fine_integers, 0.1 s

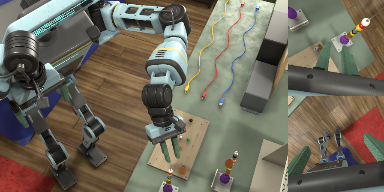R 439 -164 407, 0 0 -100, 0 -100 0, 110. L 667 87 157, 55 -17 -82, -28 -96 0, 22. Base. Camera 982 -297 1142, -45 38 -81, 66 75 -1
43871,-16377,40748,-31413,-2,-10,11000,66729,8681,15749,28830,-4178,9089,2240,0,0,0

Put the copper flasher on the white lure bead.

43877,-16403,40747,-31417,1,-6,11000,67263,10878,13150,27968,-6455,8812,2240,-2,10,0
